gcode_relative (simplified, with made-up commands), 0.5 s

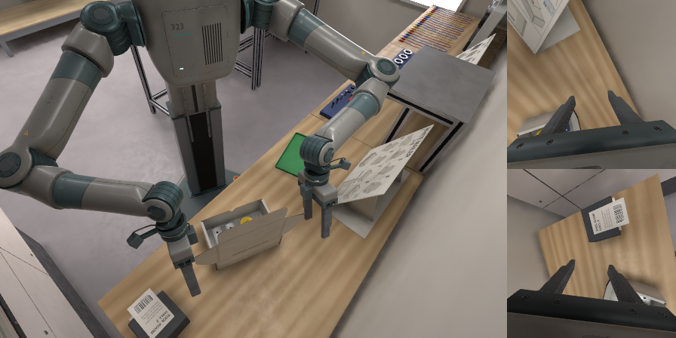R 684 -230 185, 38 0 -93, -93 -2 -38, 80. L 680 164 182, 37 1 -93, 93 1 37, 80. Base. Camera 943 -199 954, -54 28 -79, 40 91 4

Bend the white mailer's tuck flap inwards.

T1 G91 G1 X-9.2 Y7.3 Z87.7 A-7.2 B7.3 C27.1 S40.7
